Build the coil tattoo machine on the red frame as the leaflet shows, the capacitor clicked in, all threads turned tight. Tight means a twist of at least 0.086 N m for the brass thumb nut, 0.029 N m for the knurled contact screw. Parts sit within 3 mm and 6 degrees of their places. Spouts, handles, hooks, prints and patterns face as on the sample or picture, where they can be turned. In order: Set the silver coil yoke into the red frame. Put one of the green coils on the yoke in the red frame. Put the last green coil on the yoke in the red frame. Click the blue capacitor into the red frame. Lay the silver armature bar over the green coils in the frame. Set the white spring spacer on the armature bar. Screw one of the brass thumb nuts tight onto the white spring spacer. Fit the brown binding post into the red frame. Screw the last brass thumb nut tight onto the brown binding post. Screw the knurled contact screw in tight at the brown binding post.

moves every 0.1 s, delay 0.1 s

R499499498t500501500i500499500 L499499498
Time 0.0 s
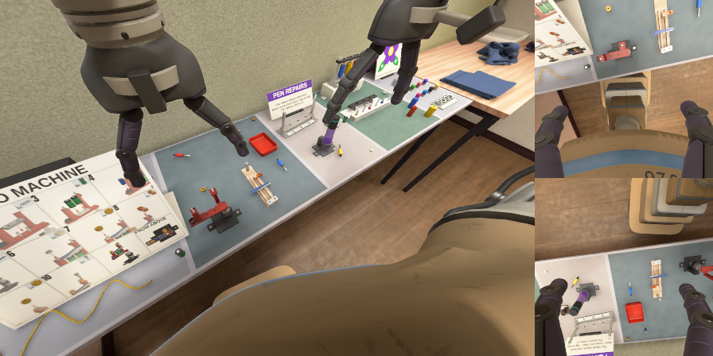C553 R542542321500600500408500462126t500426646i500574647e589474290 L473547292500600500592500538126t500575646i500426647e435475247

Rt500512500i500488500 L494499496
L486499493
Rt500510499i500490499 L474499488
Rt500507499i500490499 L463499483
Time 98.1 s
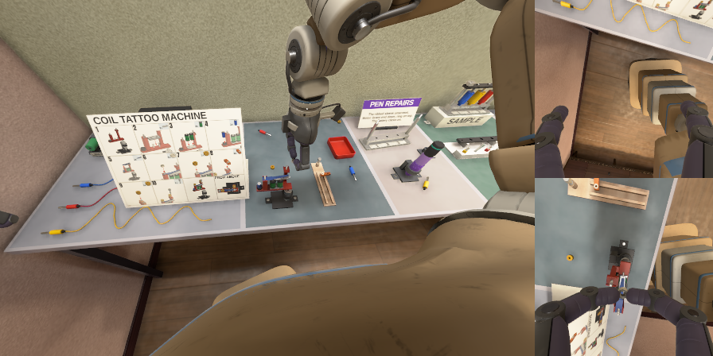C553 R517583324500600500522500402006t500488630i500510630e570497322 L406547263500600500592500538126t500575646i500426647e390479211

B504527510
B503518507
B502508504
hold
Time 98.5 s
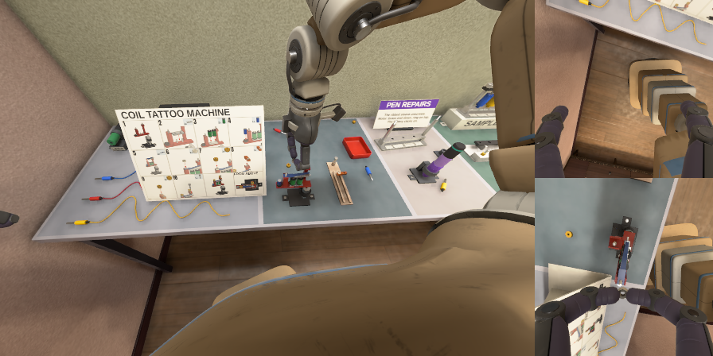C553 R517583324500600500522500402006t500488630i500510630e570497322 L406547263500600500592500538126t500575646i500426647e390479211

hold
hold
hold
R497503498
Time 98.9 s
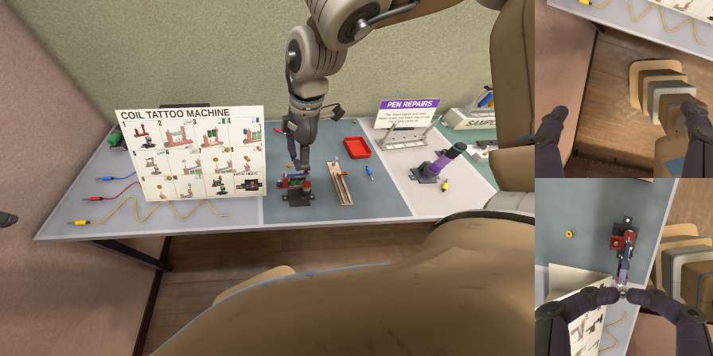C553 R517583324500600500522500402006t500488630i500510630e568497321 L405547263500600500592500538126t500575646i500426647e389479211

R494509498
R492515498
R492518498500499500500
R495516498
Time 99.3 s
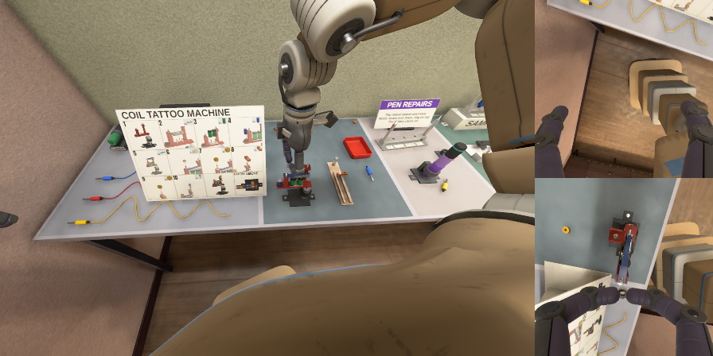C553 R514588324500600500522500403006t500488630i500510630e565500323 L406547263500600500592500538126t500575646i500426647e389479211

R498512499
R500506499
hold
hold
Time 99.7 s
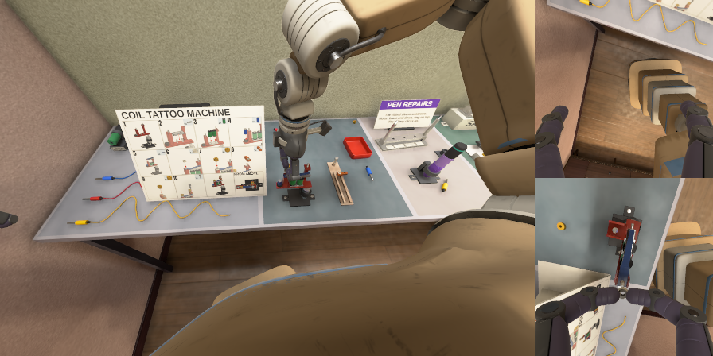C553 R513592324500600500523500403006t500488630i500510630e563502325 L406547263500600500592500538126t500575646i500426647e389479211

hold
R502500500
R503502501
R503503501
R501503500
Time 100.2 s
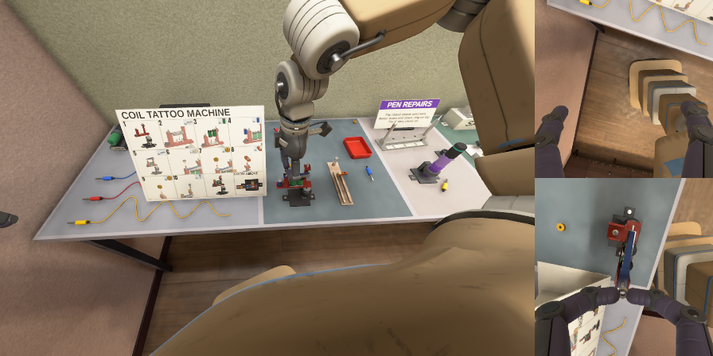C553 R513593324500600500523500403006t500488630i500510630e564503325 L406547263500600500592500538126t500575646i500426647e389479211

R501502499
R501502499
R500501499
R500501499
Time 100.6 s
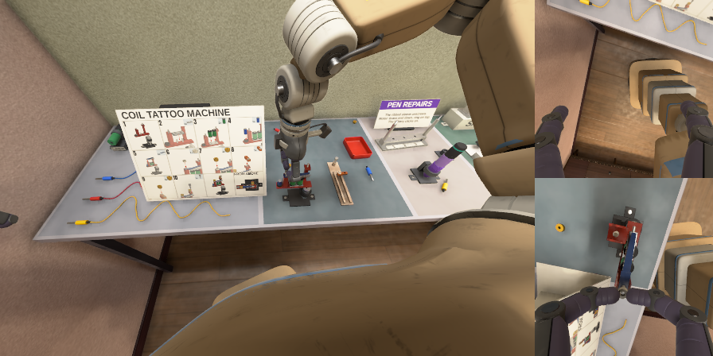C553 R513594324500600500523500403006t500488630i500510630e563504325 L406547263500600500592500538126t500575646i500426647e389479211

hold
R501500498
R502500499
R502500499
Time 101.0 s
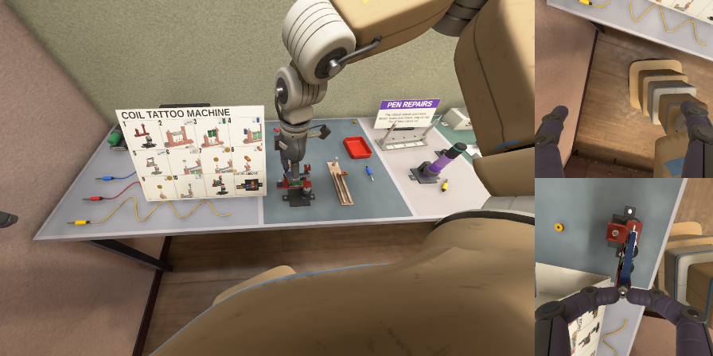C553 R513595324500600500523500403006t500488630i500510630e563504326 L406547263500600500592500538126t500575646i500426647e389479211

R501500500
R500501500
Rt500502499i500496498
R501501499
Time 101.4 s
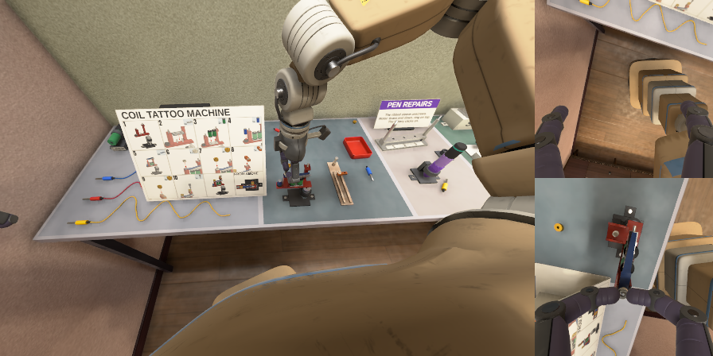C553 R513595324500600500523500403006t500488630i500510630e563505326 L406547263500600500592500538126t500575646i500426647e389479211

R501502499
R501502499
R501502499
R501502499
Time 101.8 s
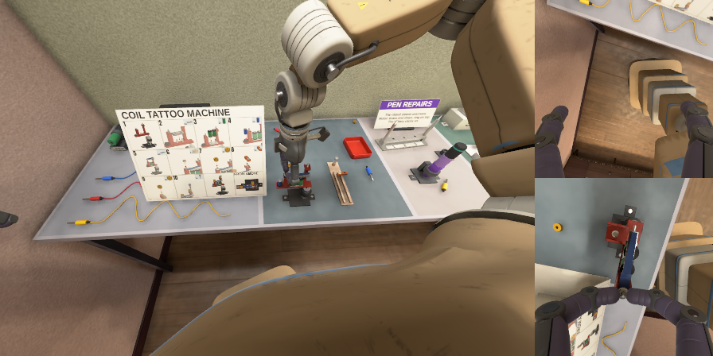C553 R513597324500600500523500403006t500488630i500510630e563505326 L406547263500600500592500538126t500575646i500426647e389479211

hold
hold
hold
Rt500501499i500498499
Rt500501500i500499500
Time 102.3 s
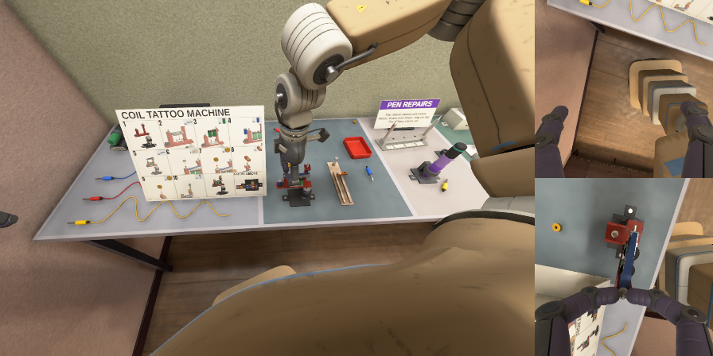C553 R513597324500600500523500403006t500488630i500510630e563506326 L406547263500600500592500538126t500575646i500426647e389479211

Rt500498500i500502500
Rt500495500i500505500
Rt500493500i500508500
Rt500496500
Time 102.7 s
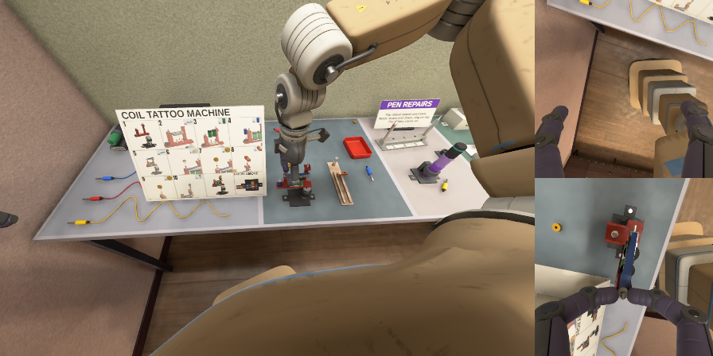C553 R513597324500600500523500403012t500484630i500513630e563506326 L406547263500600500592500538126t500575646i500426647e389479211

hold
hold
hold
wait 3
R501491499
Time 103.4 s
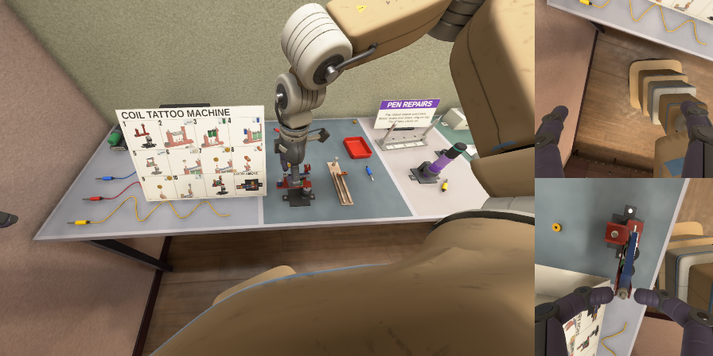C553 R513597324500600500523500403020t500481630i500518631e563506326 L406547263500600500592500538126t500575646i500426647e389479211

R501483499
R501473499
R501468499
R501471499e504482490
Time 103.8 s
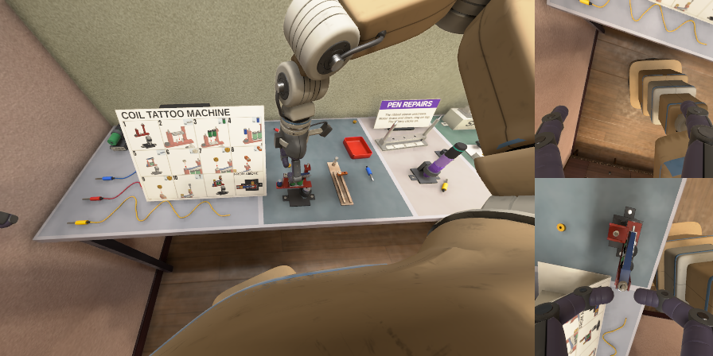C553 R513590324500600500523500403020t500481630i500518631e565500324 L406547263500600500592500538126t500575646i500426647e389479211

R501479499e502483490
R501489499500500500500e500490494
Re499496498
hold
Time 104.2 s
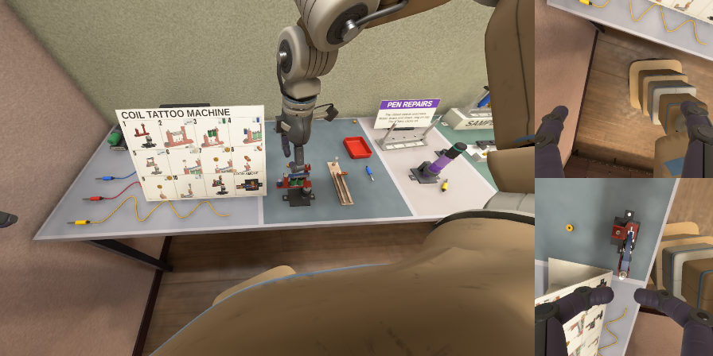C553 R513582324500600500523500403020t500481630i500518631e566496321 L406547263500600500592500538126t500575646i500426647e389479211

hold
hold
Rt500494506i500506506
Rt500477515i500523515
Rt500458516i500543516
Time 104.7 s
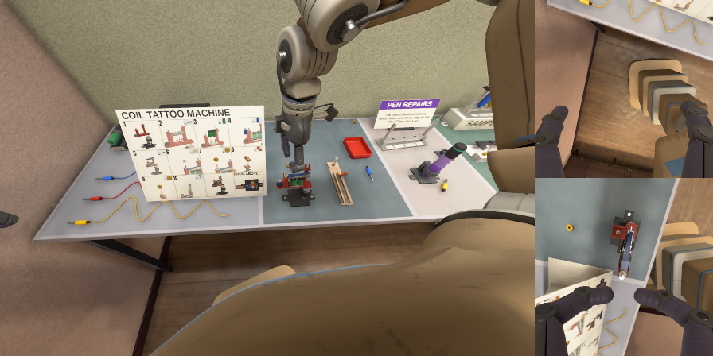C553 R513583324500600500523500403028t500477634i500522635e565496321 L406547263500600500592500538126t500575646i500426647e389479211

Rt500455508i500547508
Ri500532501
Rt500485498i500516498
hold
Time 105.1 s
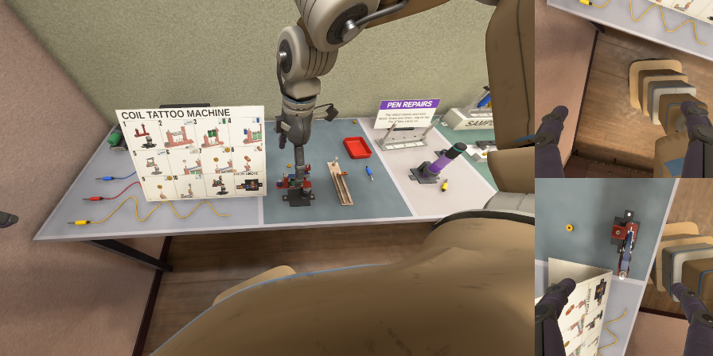C553 R513583324500600500523500403125t500429647i500571647e565496321 L406547263500600500592500538126t500575646i500426647e389479211

hold
hold
R501496499500498500500t500505500i500494500
R501493500500495500500t500513500i500488500
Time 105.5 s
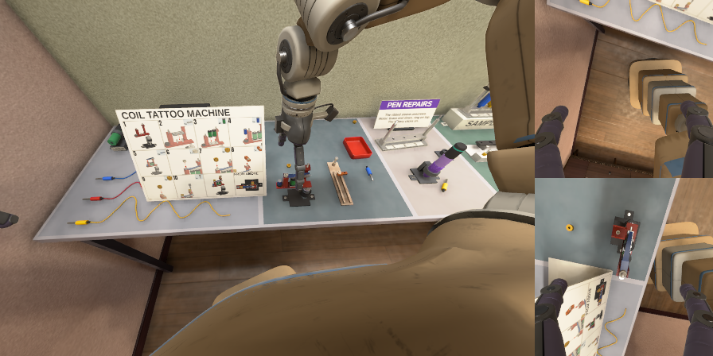C553 R513583324500600500523500403126t500426646i500574647e566496321 L406547263500600500592500538126t500575646i500426647e389479211

R501492503500491500500t500512500i500488500
R502492506500488500500t500509500i500489500
R503495511500485500500t500506500i500489500
R504499517500482500500t500505500i500489500
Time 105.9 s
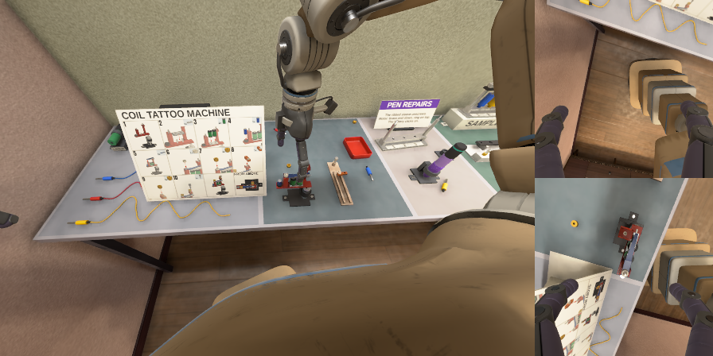C553 R514580326500600500536500407102t500440646i500559647e566494320 L406547263500600500592500538126t500575646i500426647e389479211

R505502522500480500500t500505500i500489500
R505504525501479501500t500506500i500489500
R506505525501478501500t500507500i500489500
R506505525501478500500t500508500i500488500
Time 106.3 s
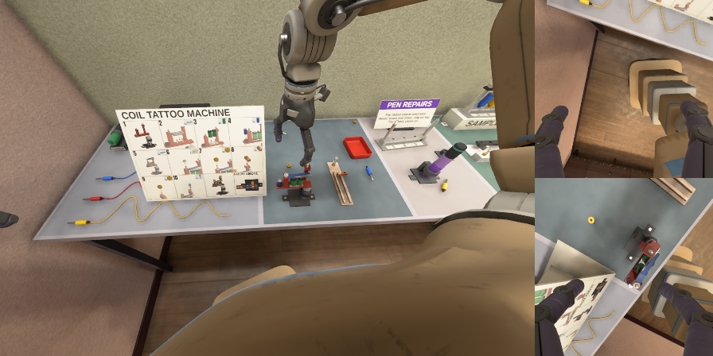C553 R515581336499600500561500421081t500447646i500545647e566496321 L406547263500600500592500538126t500575646i500426647e389479211

R506504524501479500500t500508500i500488500
R505504524501479500500t500508500i500488500
R505504525501478500500t500508500i500488500
R505504525501478500500t500509500i500488500
